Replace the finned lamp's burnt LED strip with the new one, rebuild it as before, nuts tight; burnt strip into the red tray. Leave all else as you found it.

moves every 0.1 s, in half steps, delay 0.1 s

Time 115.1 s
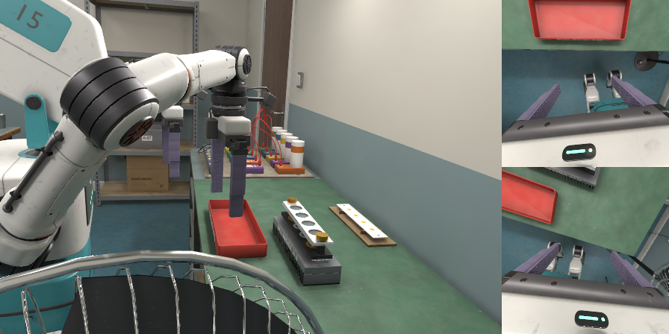C515 R488569427500600500534500406128e458514359 L446573497500600500534500406128e390518546

hold
R500496500 L500496500
R500486500e500486500 L500488500e500486500
R500474500e500472500 L500474500e500472500
R500464500e500462500 L500462500e500462500
R500454500e500458500 L500454500e500458500
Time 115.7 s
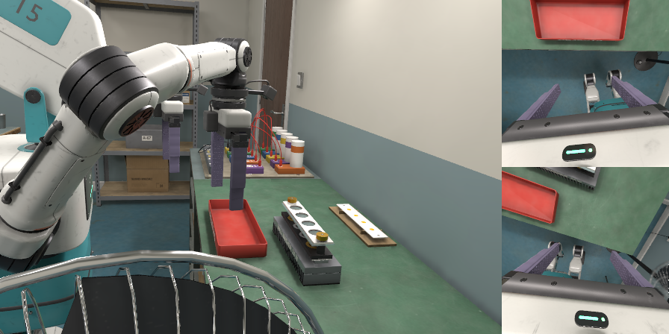C515 R488564427500600500534500406128e458511359 L446569497500600500534500406128e390515545

R500446500e499456503 L500448500e501454497
R500452500e499458503 L500452500e501458497
R500460500e500460500 L500458500e500460500
R500462500e500460500 L500462500e500460500
R500460500e500460500 L500460500e500460500
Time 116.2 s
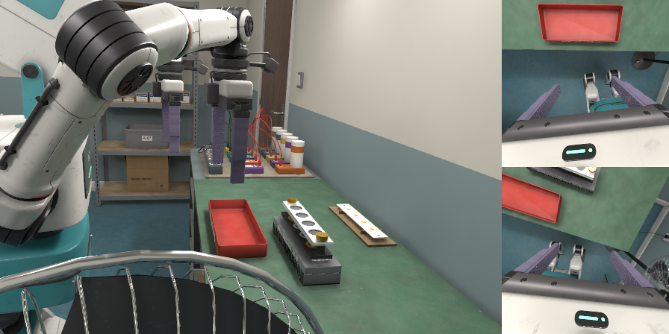C515 R488551427500600500534500406128e458500359 L446556497500600500534500406128e390504545

R500460500e500460500 L500460500e500460500
R500460500e500460500 L500460500e500460500
R500462500e500460500 L500462500e500460500
R500462500e500460500 L500462500e500460500
R500462500e500460500 L500462500e500460500
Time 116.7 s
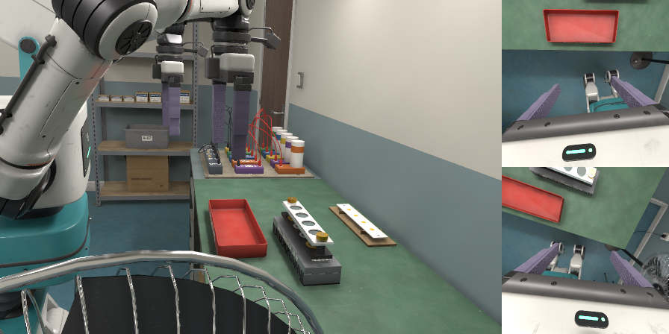C515 R488540427500600500534500406128e458489359 L446545497500600500534500406128e390492545

R500462500e500460500 L500462500e501460502
R500462500e502460499 L500462500e501460502
R500468500e501460497 L500468500e499462503
R500480500e501472497 L500480500e499472503
hold
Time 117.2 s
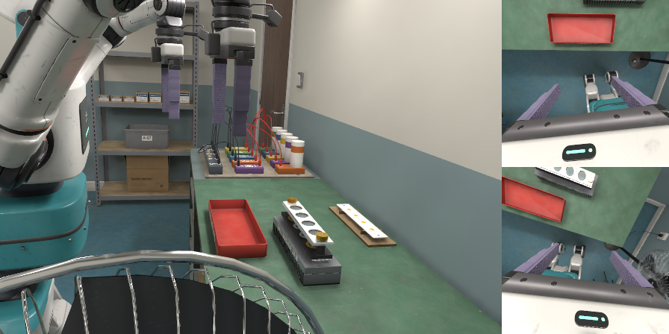C515 R488531427500600500534500406128e458478359 L446535497500600500534500406128e390481545

hold
hold
hold
hold
B505500494
B518500481
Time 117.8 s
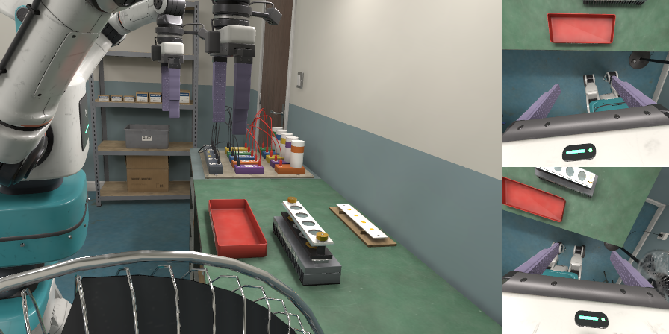C515 R488530427500600500534500406128e458476359 L446535497500600500534500406128e390480546

B533499465
R509504500 L509502500 B543498456
B543498456
B534499465
B518500481
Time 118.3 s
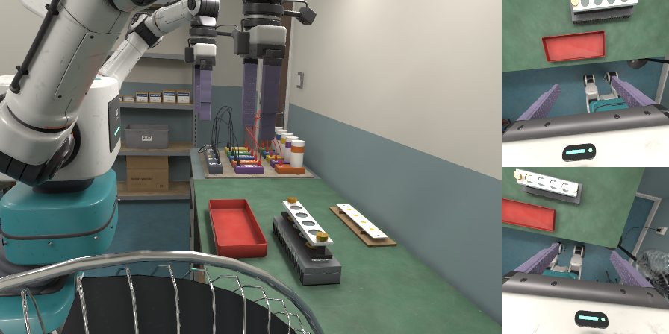C515 R504531418500600500522500402128e465476354 L470535492500600500522500402128e421480548

L492498502
hold
hold
hold
hold
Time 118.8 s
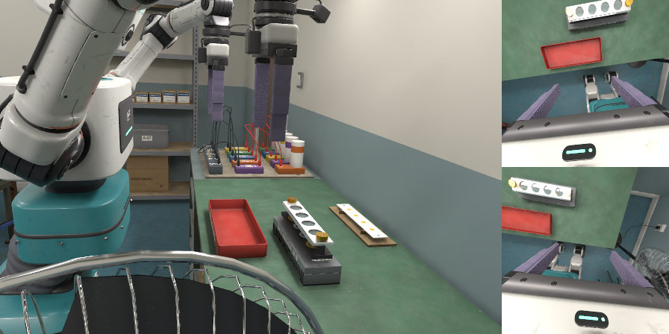C515 R506530415500600500519500402128e466476353 L475535491500600500519500402128e428480548

hold
R498498501
hold
hold
R505506504500508500460 L505506502500502500460
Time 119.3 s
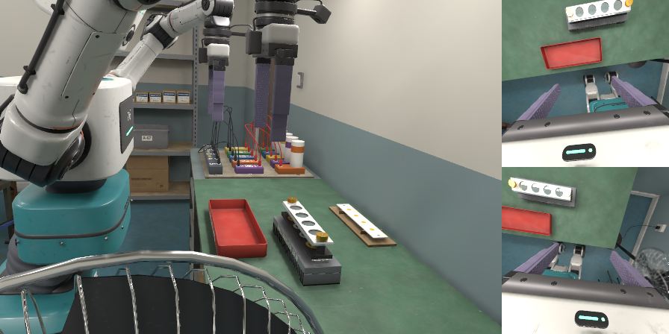C515 R507530415500600500519500402128e467476353 L476535491500600500519500402128e428480548

R509514509500520500460 L513512504500506500460
R520528517500540500460 L528522510500512500460
R529540525500558500500 L540532513500516500500
R537552532500574500500 L552546518500520500460
R541558540500586500473e528508542 L563554521500526500500
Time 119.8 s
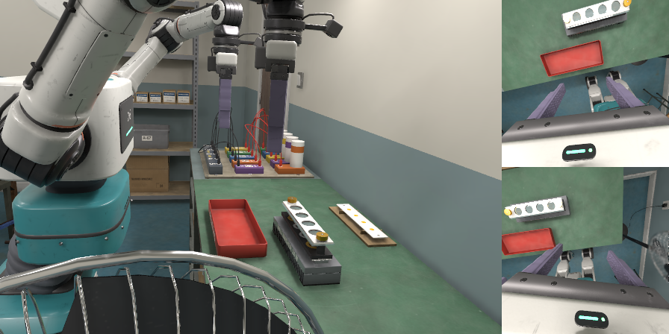C515 R512537420500600500483500401100e469476357 L483541493500600500509500400092e432483549

R544560540500590500500e537520541 L567558521500528500500
R545562540502590499500e536520542 L567558521499528498500
R544562540501592497500e537526541 L568558523499528498500
R542560541499592498500e538530543 L568558523501530497500
R544562540500592500500e538536543 L570560522501530497500
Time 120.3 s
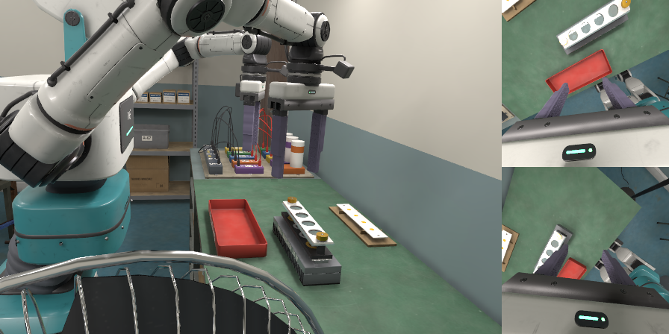C515 R523554431500600499414499449084e478481369 L501557499499600500482499402084e443492549

R545562540502592499500e537542541 L570560522502528499500
R544562538501592497500e532542544 L568558523500528500500
R544560540501592497500e529544548 L568558523499528498500
R542560541501590497500e529546551 L567556521501528497500
R543560539500588500500e526552550 L565554520501528497500
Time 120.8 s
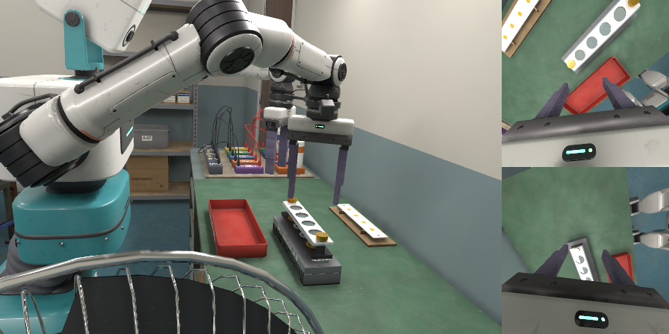C515 R535571442500600500406500533084e488493382 L520573506499600500456499410084e455503545

R538554534502580499500e523550544 L557548518501524497500
R531546529501568497500 L546538514499518498500
R522530520499546498500 L530524509499512498500
R514516513500528500500 L517514507501508497500
R507508505 L508506503
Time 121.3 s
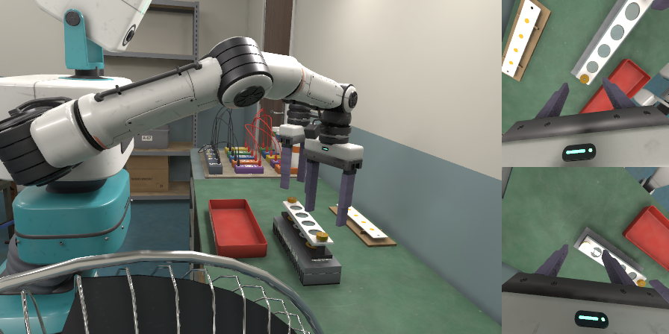C515 R544583449499600499441500581084e493505395 L532584510500600500441499420084e463512539

R503502501501504497500
R500500500 L500500500500500500500
L500500500
hold
R500500500500498500466 L500502500500500500466
R497510499 L499510498
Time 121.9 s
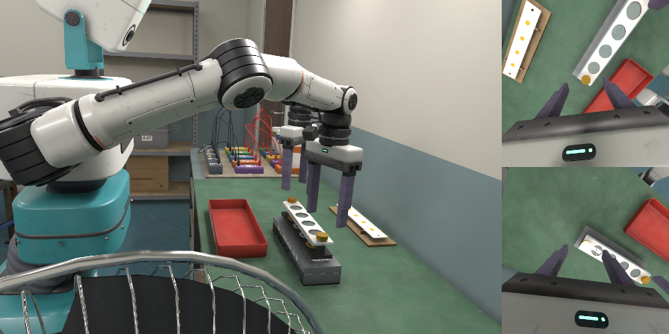C515 R544584450500600500445500583084e493505396 L533584510500600500440500420084e463512539

R496526497 L497524499
R496546497 L497544499e504512503
R497554499 L497556499e504516503
R497542499 L499544498
R497526499 L500526500
